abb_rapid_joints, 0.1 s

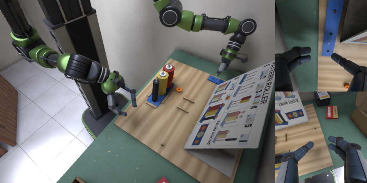R joints -12 -24 130 36 -60 80, 457 -101 170, 71 0 -71, 0 -100 0, 38, tips 0 -28 145, 12 27 146, -12 27 147. L joints 33 31 59 37 -105 71, 567 461 60, 0 0 -100, 16 -99 0, 47, tips 0 33 130, 12 -31 131, -12 -31 131. Torso joints 737. Base. Camera 737 -282 687, -48 40 -78, 67 74 -4
T_ROB_R: MoveAbsJ [-12.4,-23.9,129.9,36.2,-60.5,80.2], vmax, fine, tool0;
T_ROB_R: g_MoveTo 38.2;
T_ROB_R: Set_thumb [0.0,-28.4,145.1];
T_ROB_R: Set_index [11.5,27.1,146.4];
T_ROB_R: Set_middle [-11.5,26.7,146.6];
T_ROB_L: MoveAbsJ [33.1,30.6,58.8,37.4,-104.5,70.9], vmax, fine, tool0;
T_ROB_L: g_MoveTo 47.0;
T_ROB_L: Set_thumb [0.0,32.8,129.5];
T_ROB_L: Set_index [11.5,-31.2,130.9];
T_ROB_L: Set_middle [-11.5,-31.3,130.9];
Set_torso [737.0];
Set_base [0.0,0.0,0.0];

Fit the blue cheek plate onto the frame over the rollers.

T_ROB_R: g_MoveTo 38.3;
T_ROB_R: Set_index [11.5,27.2,146.3];
T_ROB_R: Set_middle [-11.5,26.8,146.5];
T_ROB_L: MoveAbsJ [32.0,30.3,57.2,37.4,-102.3,70.5], vmax, fine, tool0;
T_ROB_L: g_MoveTo 47.1;
T_ROB_L: Set_thumb [0.0,32.9,129.4];
T_ROB_L: Set_index [11.5,-31.1,131.4];
T_ROB_L: Set_middle [-11.5,-31.2,131.4];
Set_base [0.0,0.1,0.0];
